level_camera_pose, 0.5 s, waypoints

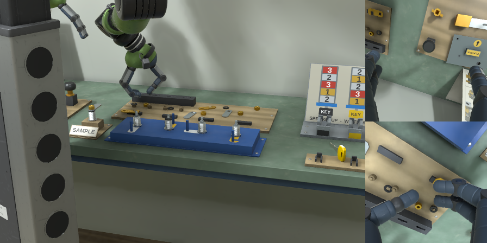R -119 492 1514, 3 100 1, -94 3 -34, 18, tips 0 -18 129, 12 18 130, -12 17 130. L -368 337 1614, 14 99 -2, -98 15 10, 126, tips 0 75 145, 12 -74 147, -12 -74 147. Base. Camera 552, -1 35 94, 100 1 0
R470623629503600501406503466018t500500500i500500500m500500500 L408584653514599498402515510126t500500500i500500500m500500500 B500500500

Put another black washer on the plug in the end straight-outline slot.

R461629647500600500406500466019 L408584654
